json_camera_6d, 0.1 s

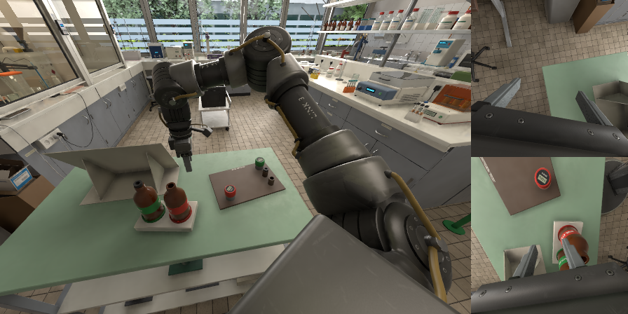R -173 23 581, -1 78 62, 23 61 -76, 49. L -736 141 251, -38 66 65, 24 -61 76, 110. Head -39 38. Camera 616, 0 -78 -62
{"right": {"position": [-0.173, 0.023, 0.581], "rotation": [0.973, -0.137, 0.187, 0.231, 0.608, -0.760], "gripper": 0.049}, "left": {"position": [-0.736, 0.141, 0.251], "rotation": [-0.895, -0.441, -0.072, 0.238, -0.606, 0.759], "gripper": 0.110}, "head": [-0.689, 0.672]}

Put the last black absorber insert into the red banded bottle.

{"right": {"position": [-0.125, 0.017, 0.606], "rotation": [0.993, -0.074, 0.094, 0.119, 0.620, -0.775], "gripper": 0.049}, "left": {"position": [-0.735, 0.141, 0.251], "rotation": [-0.895, -0.441, -0.072, 0.237, -0.606, 0.760], "gripper": 0.110}, "head": [-0.689, 0.672]}
